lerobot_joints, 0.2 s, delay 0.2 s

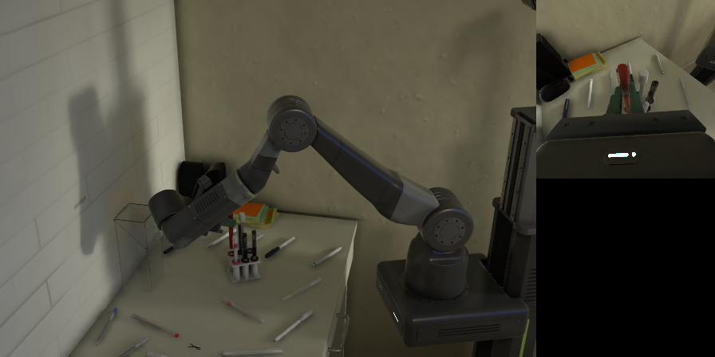R joints 4 61 65 -38 101 145, 547 -219 160, -66 -56 -51, -65 76 0, 13. Torso joints 416. Base. Camera 630 1256 977, -12 -90 -43, -99 13 -1
{"j1.pos": 3.9, "j2.pos": 61.3, "j3.pos": 65.2, "j4.pos": -37.7, "j5.pos": 101.2, "j6.pos": 145.3, "grip.pos": 11, "t1.pos": 416.4, "forward.pos": 0.0, "left.pos": 0.0, "turn_left.pos": 0.0}

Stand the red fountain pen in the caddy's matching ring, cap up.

{"j1.pos": 3.9, "j2.pos": 62.5, "j3.pos": 65.3, "j4.pos": -37.5, "j5.pos": 100.1, "j6.pos": 146.2, "grip.pos": 0, "t1.pos": 416.4, "forward.pos": 0.0, "left.pos": 0.2, "turn_left.pos": 0.0}
